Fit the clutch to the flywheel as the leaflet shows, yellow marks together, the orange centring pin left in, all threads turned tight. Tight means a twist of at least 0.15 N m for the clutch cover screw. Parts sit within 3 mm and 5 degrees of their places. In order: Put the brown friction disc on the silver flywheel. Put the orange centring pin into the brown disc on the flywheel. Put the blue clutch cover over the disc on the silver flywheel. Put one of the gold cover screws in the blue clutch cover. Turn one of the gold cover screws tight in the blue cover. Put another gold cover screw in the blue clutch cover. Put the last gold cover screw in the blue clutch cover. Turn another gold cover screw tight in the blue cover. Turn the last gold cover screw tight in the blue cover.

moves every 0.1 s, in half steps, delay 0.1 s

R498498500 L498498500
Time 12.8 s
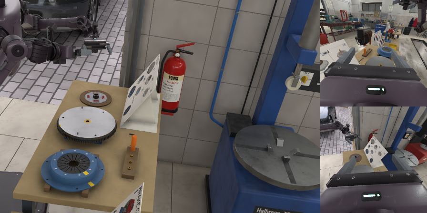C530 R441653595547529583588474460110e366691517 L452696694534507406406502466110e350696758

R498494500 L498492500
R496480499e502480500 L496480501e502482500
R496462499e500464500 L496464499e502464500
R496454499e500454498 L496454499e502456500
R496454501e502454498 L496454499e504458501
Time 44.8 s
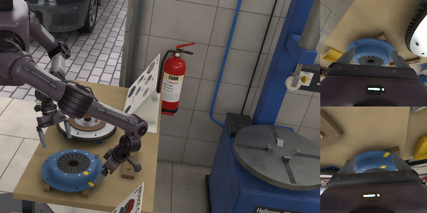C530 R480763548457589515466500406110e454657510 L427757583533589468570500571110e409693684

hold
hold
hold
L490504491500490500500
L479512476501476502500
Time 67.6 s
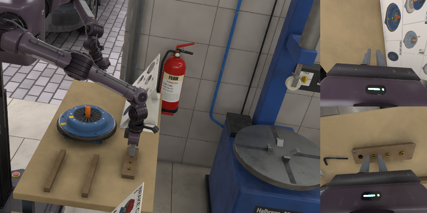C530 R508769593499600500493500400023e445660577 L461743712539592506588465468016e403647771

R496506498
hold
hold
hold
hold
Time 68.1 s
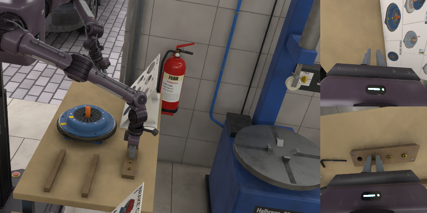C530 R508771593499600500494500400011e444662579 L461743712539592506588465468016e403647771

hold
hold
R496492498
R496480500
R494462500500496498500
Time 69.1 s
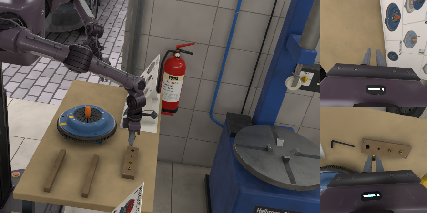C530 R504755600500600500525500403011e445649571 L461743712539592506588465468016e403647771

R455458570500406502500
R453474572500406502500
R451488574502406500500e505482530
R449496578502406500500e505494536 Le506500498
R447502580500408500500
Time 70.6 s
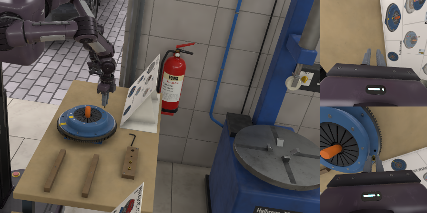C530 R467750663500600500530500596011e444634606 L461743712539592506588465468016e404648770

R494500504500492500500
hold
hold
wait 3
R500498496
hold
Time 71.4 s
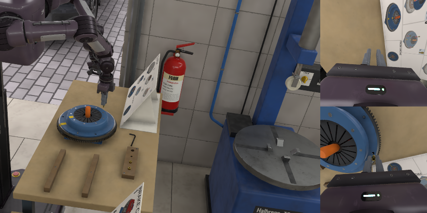C530 R466751664500600500523500597011e444634609 L461743712539592506588465468016e404647770

hold
hold
R498508498
R496518496
R496522496
R498524496
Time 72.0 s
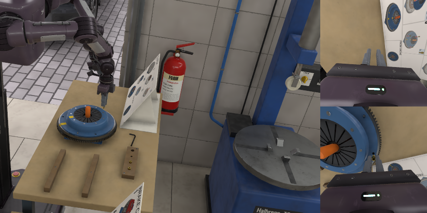C530 R466753664500600500523500597011e444636609 L461743712539592506588465468016e404647770

R498524496
R498520498e502526502
R498512498e504524498
R496506498e504520498
R498502498
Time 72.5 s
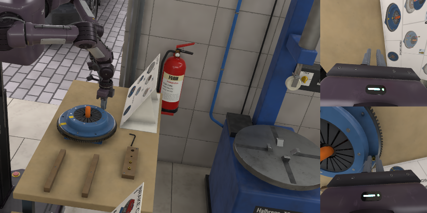C530 R466759664500600500523500597011e444641609 L461743712539592506588465468016e404647770

hold
hold
R498498498500526500500
R498498498500556500500
R498498498500580500500
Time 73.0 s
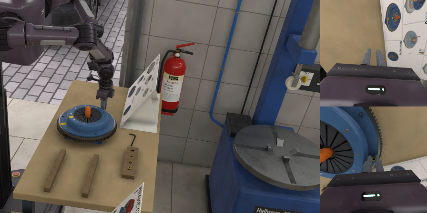C530 R466759664500600500531500595011e444643608 L461743712539592506588465468016e404647770

R498498498500594500500 L498498498
R498498496500600500500
R498498496500602500500
R496498496500602500500
R496498496500602500500
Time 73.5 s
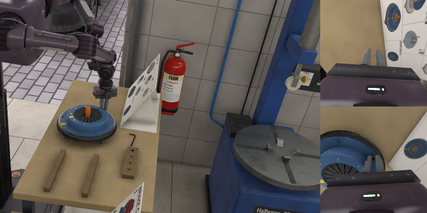C530 R466759664499600500593501536011e445651603 L461743712539592506588465468016e404647770

R496498496500602500500
R496498496500602500500
R496498496500602500500
R496498498500604500500
R496498498500604500500
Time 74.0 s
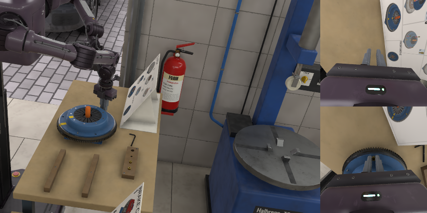C530 R466759664500600500581500442011e444660599 L461743712539592506588465468016e404647770

R496498498500602500500
R494500498500602500500
R494500498500602500500e496510504
R494500498500602502500e500496508
R494500498500602502500
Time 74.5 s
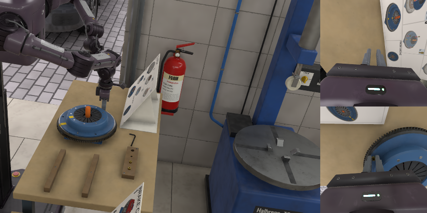C530 R466759664500600500495500400011e443666597 L461743712539592506588465468016e404647770

R494500498500602500500e498502506
R496500498500602500500e500496508
R496500498500602502500e500498508
R496500498500602500500e500498508
R496500498500602500500e498502506
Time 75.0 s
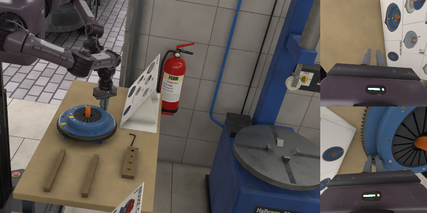C530 R466759664500600500409500458011e443666598 L461743712539592506588465468016e404648770

R496500500500602500500e498500508
R496500500500602500500e498500508
R496500500500602500500e496506504
R496500498500602500500e498502504
R496500498502600500500e500500502
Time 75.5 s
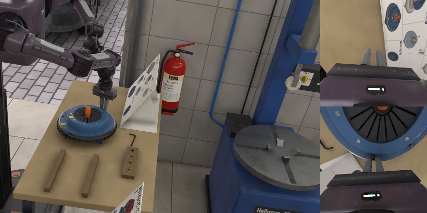C530 R466759664500600500410501544011e443667598 L461743712539592506588465468016e404647770

R496500498500586500500e498500504
R498500498500566500510e498500506
R498500498500536500506
hold
hold
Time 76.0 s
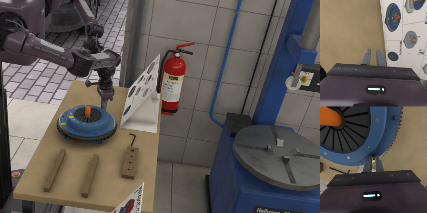C530 R466759664500600499460501592011e443667598 L461743712539592506588465468016e404647770

hold
hold
hold
R498496498
hold
R498498498
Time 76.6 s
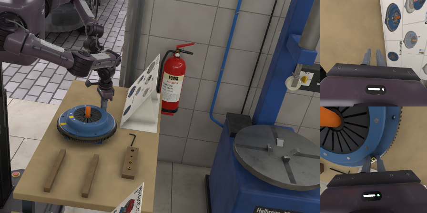C530 R466760664500600499460501592017e443667598 L461743712539592506588465468016e404647770

hold
R498498498
R498494500
R500486500
R500470500
R502456496500496500507e510466498
R511454478500478500500e515450483
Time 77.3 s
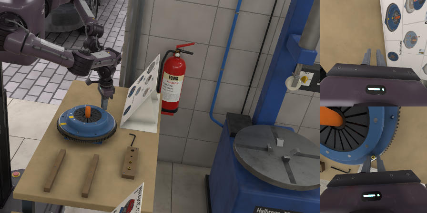C530 R466756664500600500460501592017e443665598 L461743712539592506588465468016e404647770

R522458451500458500500e517450463
R535472422500436500500e514458445
R546486404500418500500e507466434
R550494394500410502500e503466434 L500498492
R552496394500406502500e497462438 L499500484500498502500
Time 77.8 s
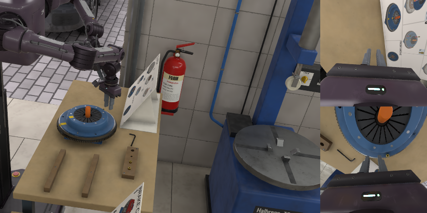C530 R474747649501600500422501562024e447653585 L461743712539592506588465468016e404647770

R550500396500404500500e496462448 L500502462496496508500
R550506396500404500500 L505504436495494514500
R550516396500406500500 L508506410495492518500
R552526396502406500500 L510506394495488522500
R550532396502404500500 L509506388495488524500e608512405
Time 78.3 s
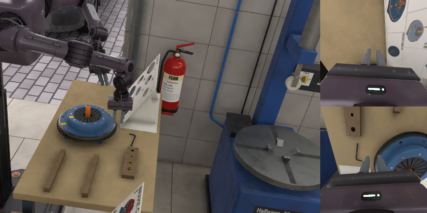C530 R489749620500600500403500476024e445644570 L463744699530595504592473473016e421650761

R548534398500406498500 L509508390495488522500e590512402
R544536402500408498500 L508516400495488522500e570516407
R542536410500410498500e500528508 L504526412495490522500
R537538422500418498500e500546510 L501534434495490518500
R527538437500432498500e500558512 L500538456497492514500
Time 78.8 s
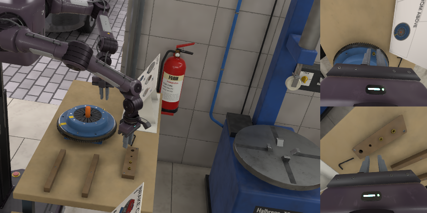C530 R502759592499600501458500409024e445645568 L466749670507600502599493485016e444654735

R517526463500454498500e501548514 L499526478498496508500
R505514486500478500500e499530518 L498510494
R498504498498492500500 L496502500
hold
hold
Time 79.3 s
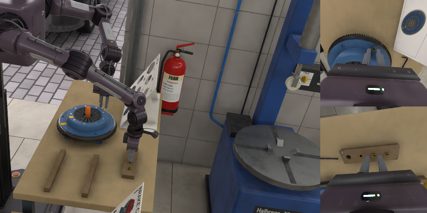C530 R507766582499600500494500400024e444654569 L466755663500600501599500489016e446658728

hold
hold
hold
L498500502
R494498500
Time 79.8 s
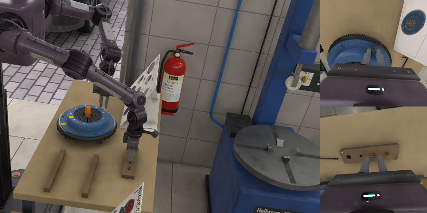C530 R507766582499600500494500400024e444654570 L466755663500600501599500489016e446658728

L498498502
hold
hold
hold
R496500500 L500508502
R496504500 L500518502
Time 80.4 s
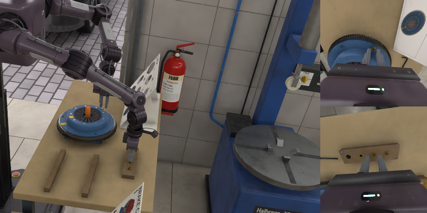C530 R507766582499600500493500400024e444654569 L466755664500600501599500489016e446658729

R498512500e497526516 L498522502
R498516498e497534518 L498518502500500500484
R496518498e495530518 L498510500
R496514500e497526520
R496508502
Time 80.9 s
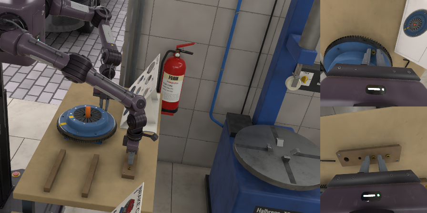C530 R507771582499600500493500400024e444659571 L466760664500600501599500488016e446660728

hold
R494498500
R496496498500500498476
R496498498
hold
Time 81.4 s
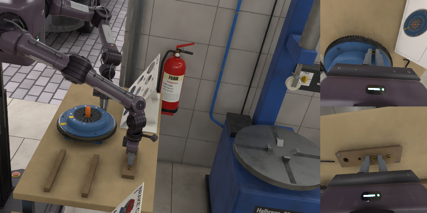C530 R507771582500600500493500400024e444660571 L466759664500600501599500489010e446660728

hold
hold
hold
L498500502500504500500
L498500502500528500500
L498500502500554500500
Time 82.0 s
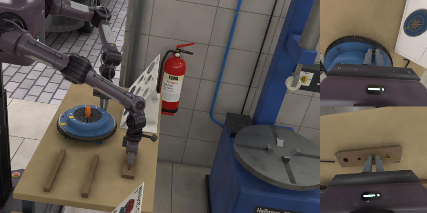C530 R507771582500600500494500400011e444660571 L466759664500600500599500487010e446660728

L498500502500580500500
L498500502500598500500
L498500502500604500500e510474490
L498500502498606500500
L498500502500606500500
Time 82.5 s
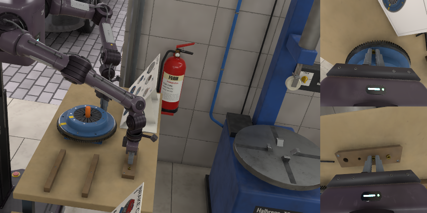C530 R507771582500600500494500400011e444660571 L466759664500600500561500421010e447655726

L498500502500606498500e511472480
L498500502500606498500
L498500502500606500500
L498500502500606500500
L498500502500606500500
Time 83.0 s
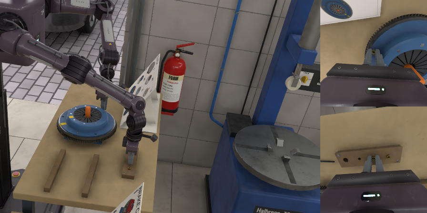C530 R507771582500600500494500400011e444660571 L466759664500600500464500407010e450648723

L498500502500606500500e504490488
L498500502500606500500e500504498
L498500502500606500500e500504498
Re500508510 L498500502500608500500e500502498
L498500502500606500500e500504498
